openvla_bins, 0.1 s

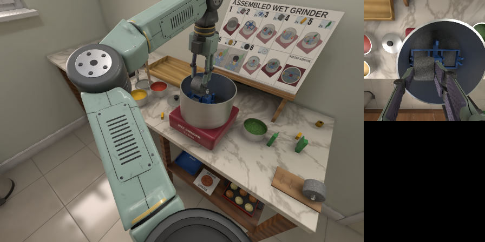R 70 -173 605, 0 69 73, 79 45 -42, 45. Base. Camera 1347, 0 -69 -73

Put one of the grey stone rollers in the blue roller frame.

126 132 134 128 128 128 74 128 128 128
